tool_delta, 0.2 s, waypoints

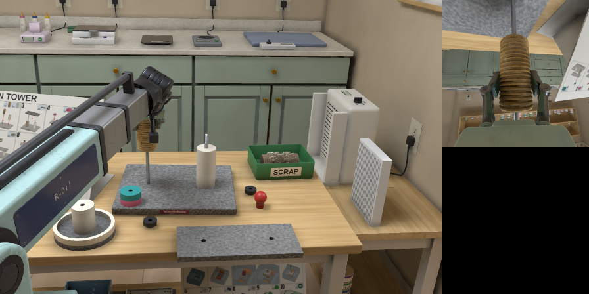R -196 474 1251, -21 70 68, -96 0 -29, 55. Base. Camera 1405, 1 39 92, 100 -3 0

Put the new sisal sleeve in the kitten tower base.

R541500541500501500490 B500500500
